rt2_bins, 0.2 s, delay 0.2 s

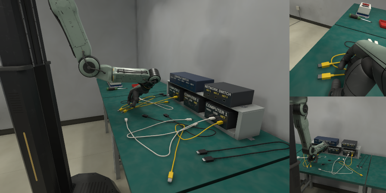R 361 149 839, -41 -15 -90, -28 96 -4, 15, tips 22 32 128, 23 81 130, 8 52 89, -13 48 79. Base. Camera 392 -838 1211, 6 95 -30, 100 -7 -2

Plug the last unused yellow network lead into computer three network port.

0 127 128 127 128 128 128 220 128 128 128 128 128 128 128 128 128 128 128 128 128 128 128
